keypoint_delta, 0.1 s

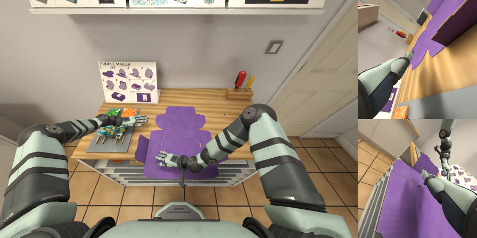R -54 663 225, -19 98 7, -85 -20 49, 17, tips 46 87 63, 22 120 82, 3 114 99, -14 120 83. L -271 635 462, 20 96 21, -88 27 -39, 24, tips 46 -87 62, 22 -119 84, 3 -129 85, -14 -121 82. Base. Head 0 50. Camera 1520, 0 77 64, 100 0 0

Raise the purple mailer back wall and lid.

R531496481499502489487498491t500500500i500500499m501512489r500500500 L492547511496501505504497508t500500500i501498497 B500500500 E501500
